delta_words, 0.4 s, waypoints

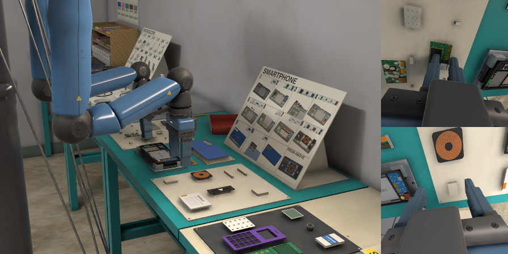R -30 518 1330, 0 100 0, 41 0 -91, 70. L -153 566 1660, 11 97 -20, 40 -23 -89, 19. Base. Camera 585, 0 31 95, 100 0 0

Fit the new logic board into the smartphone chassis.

R right 0 L down 1 tipaway 0 close 3 B500500500
